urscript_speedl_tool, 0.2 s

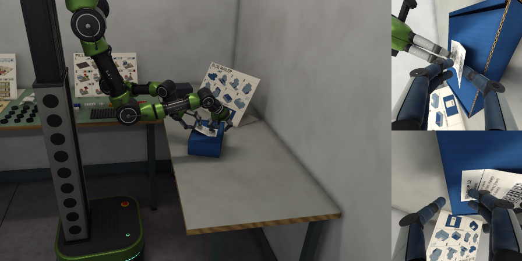R 144 712 1398, 5 89 46, -99 0 10, 40, tips 0 -29 145, 12 28 147, -12 28 146. L 33 697 1408, 85 50 -13, -50 86 7, 13, tips 0 16 146, 12 -14 147, -12 -13 146. Base. Camera 1613, 2 46 89, 100 -4 0

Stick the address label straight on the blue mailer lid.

speedl(in_tool([0.000, 0.000, 0.000, 0.00, 0.00, 0.00]), a=5) # right
rq_move(173) # right
set_thumb([0.000, 0.000, 0.000]) # right
set_index([0.000, 0.000, 0.000]) # right
set_middle([0.000, 0.000, 0.000]) # right
speedl(in_tool([0.000, 0.000, 0.000, 0.00, 0.00, 0.00]), a=5) # left
rq_move(210) # left
set_thumb([0.000, 0.010, -0.004]) # left
set_index([0.000, 0.000, 0.000]) # left
set_middle([0.000, -0.005, 0.000]) # left
set_base([0.000, 0.000, 0.00])
